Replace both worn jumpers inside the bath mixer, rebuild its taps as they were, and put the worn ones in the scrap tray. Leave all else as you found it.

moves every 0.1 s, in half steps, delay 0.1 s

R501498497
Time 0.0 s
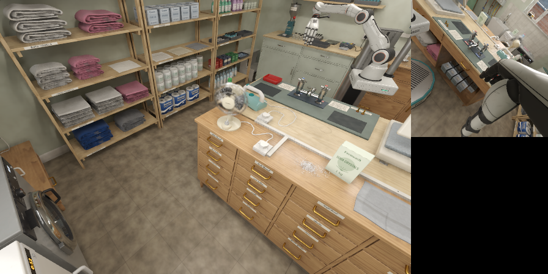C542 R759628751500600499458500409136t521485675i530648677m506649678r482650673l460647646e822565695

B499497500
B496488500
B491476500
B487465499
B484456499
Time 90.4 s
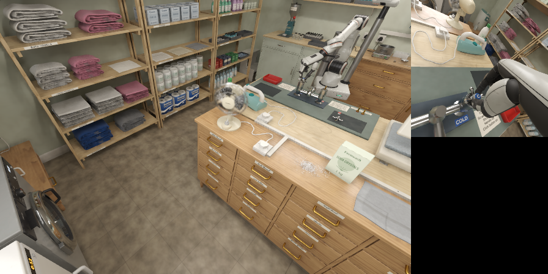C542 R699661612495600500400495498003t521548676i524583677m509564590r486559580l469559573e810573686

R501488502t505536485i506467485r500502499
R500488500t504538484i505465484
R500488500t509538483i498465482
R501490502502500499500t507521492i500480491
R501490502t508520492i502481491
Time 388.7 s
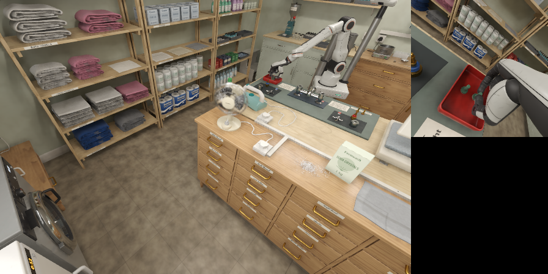C542 R668695685500600500429500570000t525552654i526578656m509564589r486560580l469560572e783577683

hold
Rt500506498i501494498r500501499
R502498499t500502499i500498499
Rt500499500i500501500r500499500
R502498499t500498500r500499500
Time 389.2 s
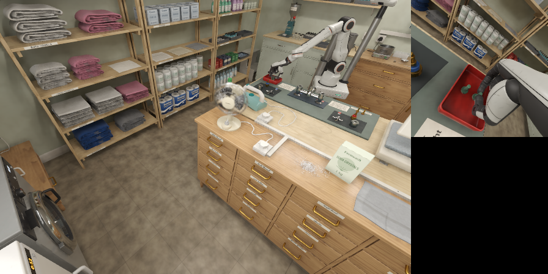C542 R668695685500600500429500570000t524552654i526578657m509564589r486561579l469560572e783577683

R502496499t500498500i500502500
R502494499t501498500
R502484499t500494500i499507499m500499502r500500502l500499502
R504472498500498500500t500492500i499509499m500499508r500499505l501496504
R510456492500492500500t500494500i499508500m500497511l500498504
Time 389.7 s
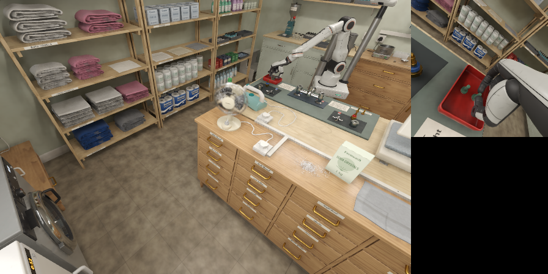C542 R669694685500600500429500570003t525548654i526582656m509564590r486560580l469560573e784577683

R522446480500486500500t500498501m500498511r500498509l501498507
R545450456500476500500m500500508
R563462436500468500500m500500503r500499506l501500503
R573472425500466500500m500501503r500500503l501500502
R577480424499466498500r500500503l500500502
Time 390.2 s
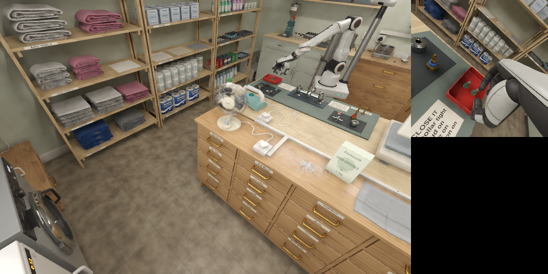C542 R677682676499600500417499556012t524543655i525590656m509562604r486557591l469556581e799574685

R579484423499466498500
R578484421499466498500l500500502
R576486422498466496500
R578486421497464497500l501499501
R576486422497466497500l501499501
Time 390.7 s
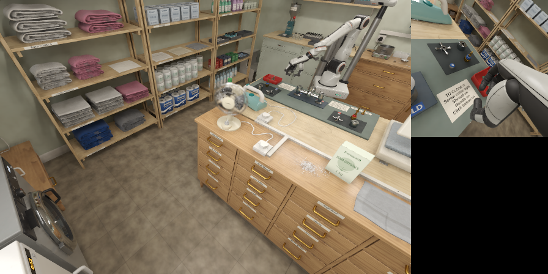C542 R698677654499600501404498527012t524543655i525590656m509562605r486557594l469556584e818574693

R578486421498466496500
R576486422498466496500
R577486419496464495500
R579488418496464495500
R579490418498466496500
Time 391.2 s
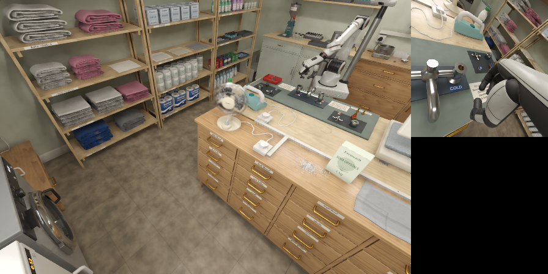C542 R719673633498600501400499495012t524543655i525590656m509562605r486557594l470555584e826577704

R577492419498466496500
R577496419498464496500
R577502419498464496500
R579508418496464495500
R577516419496466495500
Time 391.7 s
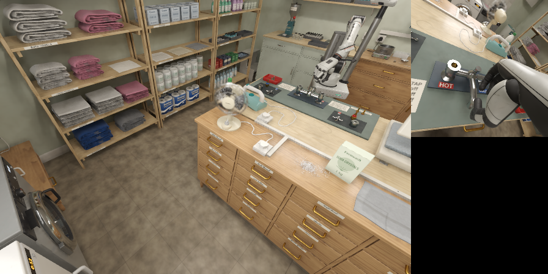C542 R740671611498600502407499463012t524543655i525590656m509562605r486557594l470555584e822578711

R574522422498466496500
R575526420498464496500
R574528422497466497500
R574528422497466497500
R578528421497464497500
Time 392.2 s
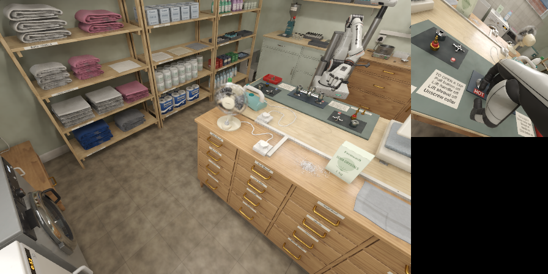C542 R760677589499600501424500435012t524543655i525590656m509562605r486557594l470555584e813575706

R576528422497466497500
R576528422498466496500
R574528422498466496500
R571526426497466497500
R564524433497466497500
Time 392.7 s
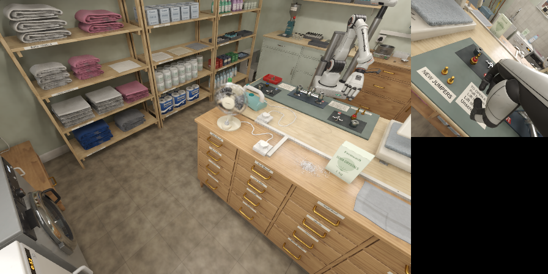C542 R781684568499600502449501414012t524543655i525590656m509562605r486557594l470555584e808573689

R555518443497466497500
R539514458497474497500
R524508473497482497500
R513504488
R503500497
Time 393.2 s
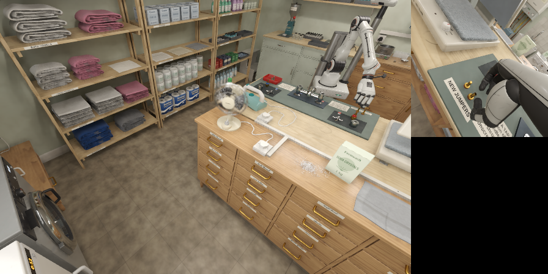C542 R794689554499600501474501404012t524543655i525590656m509562605r486557594l470555584e807574677

hold
hold
hold
hold
R497500503
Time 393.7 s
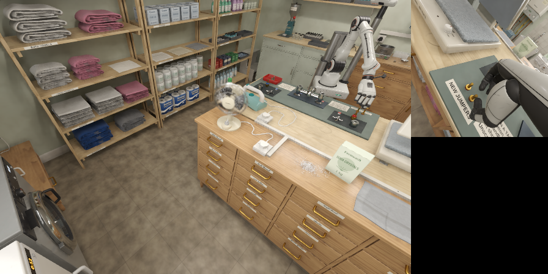C542 R795689553500600500474500403012t524543655i525590656m509562605r486557594l470555584e807574677

hold
hold
hold
R497512497t500505500i500495500
R495526493
R496530495
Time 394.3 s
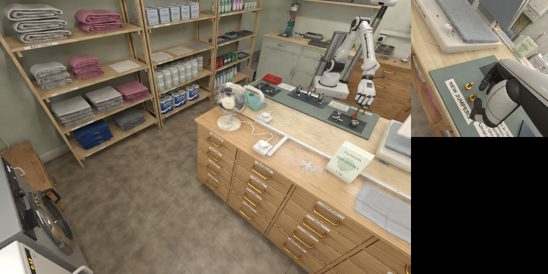C542 R795690553500600500474500403010t524544655i525589656m509562605r486557594l470555584e806574676

R498526501t500503500i501495500
R499516503i501495500
Rt500502500i501495500
Rt500503500i500495500
Rt500504500i500495500
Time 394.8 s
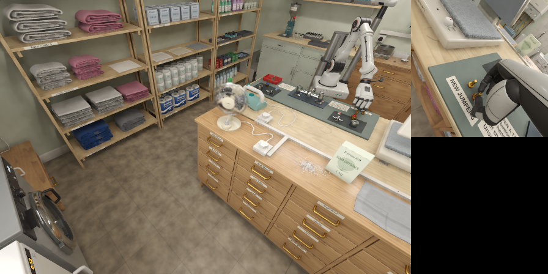C542 R794696552500600500474500403001t525549655i526581657m509562605r486557594l470555584e806575672

Rt500504500i500495500
Rt500501498i500498498
Rt501504497i501495497m500500496r500500497l500501497
Rt501508495i502492495m500499495r500500496l501501496
R499496503r500500496
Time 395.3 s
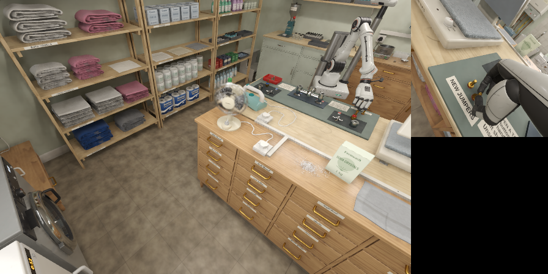C542 R794696552500600500474500403000t524551654i526578656m509562605r486557593l470556584e806575672

R499486503500508500500t501509497i502492496m500500495r500500496l501501496
R495474504500516500500i501492496m500500495r500500496
R480460510498526501500r500500496l500501497
R462454518500534500500m500500496r500501496l500501497
R440454528500538500500m500500496r500501496l500501497
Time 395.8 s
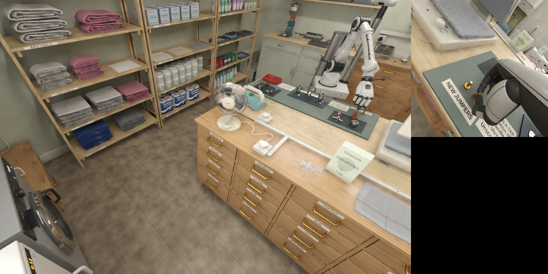C542 R792691553500600500463500407000t525552654i526578656m509562596r486557587l470557578e807574675

R424460535500538500500
R413464542501540502500m500501496r499501496l500501497
R411468542503538501500
R410470543503538501500
R408470544503540501500m500502498r500502499
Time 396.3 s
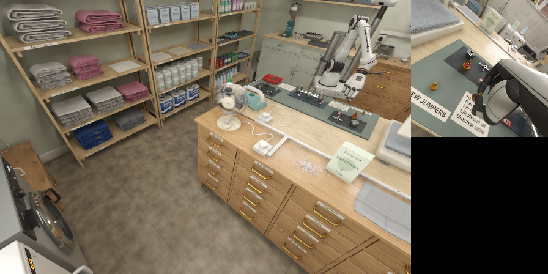C542 R772681562501600499432500426000t524552654i526578656m510563591r486558581l469559573e807573684

R411472542501538502500
R409474541502538504500
R411476540503538503500r499502499
R413478540503538501500
R423486538503540501500
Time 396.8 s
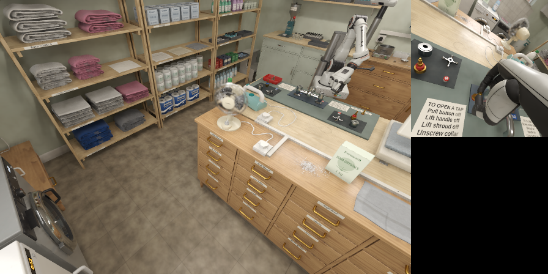C542 R748673574501600499410500455000t524552654i526578656m510564589r486560580l469559573e807573686

R436496533502538504500
R453502523502528504500
R469500515503518501500
R486500508503510501500
hold
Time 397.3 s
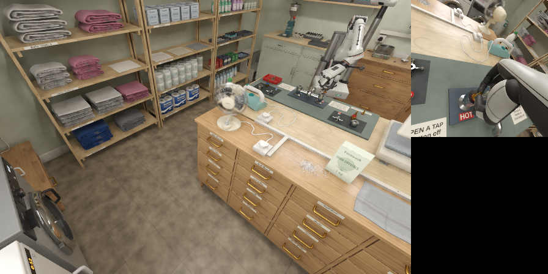C542 R732672581501600499401501483000t524552654i526578656m510564589r485561580l469559573e805573681

hold
hold
hold
R498500501
R494500502
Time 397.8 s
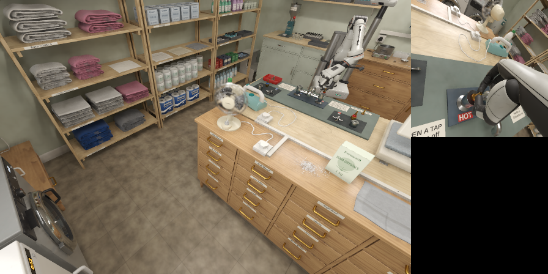C542 R732672581500600500401500485000t524552654i526578656m510564589r485561580l469559573e805574681

R492502501
R492502501
R494504502
R499506503
R501508502
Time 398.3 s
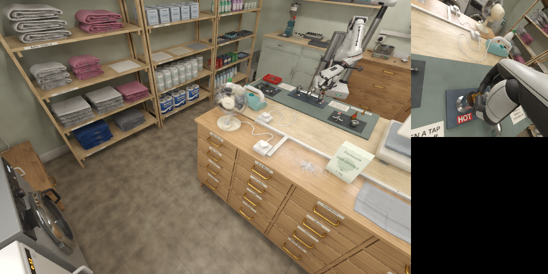C542 R730673582500600500401500485000t524552654i526578656m510564589r485561580l469559573e804574680

R501510502
R501510502
R500510500
R498510501
R499510503
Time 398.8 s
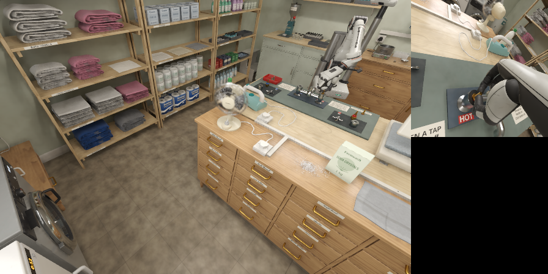C542 R730676581500600500401500485000t524552654i526578656m510564589r485561580l469559573e804574679

R501510502
R501510502
R501510502
R501508502
R500506500
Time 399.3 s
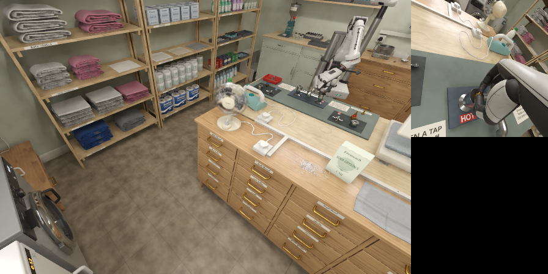C542 R730679582500600500401500485000t524552654i526578656m510564589r485561580l469559573e803574678

R501498502
hold
hold
hold
hold
hold
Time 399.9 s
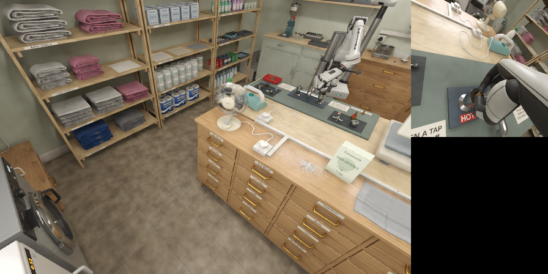C542 R730679582500600500401500485000t524552654i526578656m510564589r485561580l469559573e803574678

R498500501t501505498i501495497
R498498501t500501500i500499500
Rt500499500i500501500
Rt500498500i500501500
Rt500498500i500502500
Rt500498500i500502500
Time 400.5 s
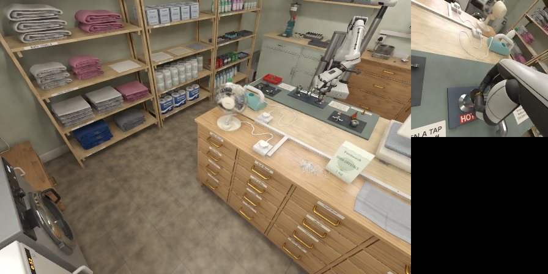C542 R730679582500600500401500485000t524550655i526579657m510564589r485561580l469559573e803574678

Rt500493500i499509500m500499505r500498503l500499502
Rt500492500i499509500m500497510r501496505l501496504
Rt500494500m500497510r500497510l501497507
Rt500499500m499499510l501499504
Rm499500507r500500506l501500503
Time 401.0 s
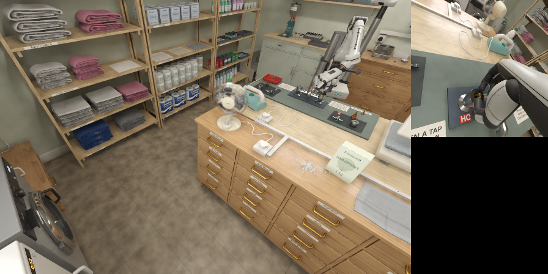C542 R730679582500600500401500485011t524543654i525589657m510562597r486557585l469556577e803574678

Rr500500503l501500502
Rm500500503r500500503l500500502
Rr500500503l500500502
R501498502l500500503
R501496502i499500499
R501492502l501500502
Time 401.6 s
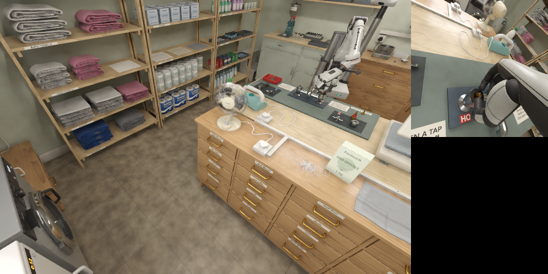C542 R730679582500600500401500485011t524543654i525590657m509561605r486557593l469556582e803574678

R500482500
R504472498500496500500l501500501
R511460495500490500500
R525460488500480500500
R550480475500470500500
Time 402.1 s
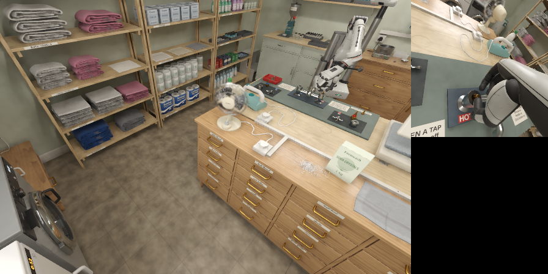C542 R731673581500600500402500481011t524543654i525590656m509561605r486557594l470556584e804574681

R571500463500464500500
R583516455500462500500
R589524453499462498500
R591528452499462498500
R591530452499460498500
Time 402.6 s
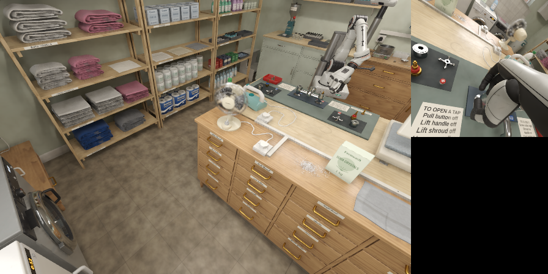C542 R750673570499600501413500451011t524543654i525590656m509561605r486557594l470556584e806573684

R589528453498462496500
R589528453497462497500
R591530452497462497500
R591530452498462496500
R589530453498462496500
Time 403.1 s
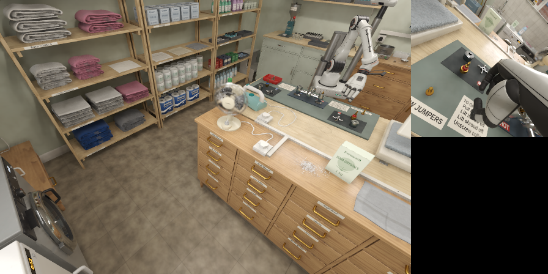C542 R775681557499600501437500423011t524543654i525590656m509561605r486557594l470556584e806574679

R583528455499462498500
R573524462499460498500
R559520470497464497500
R539512480497474497500
R525506488498484496500
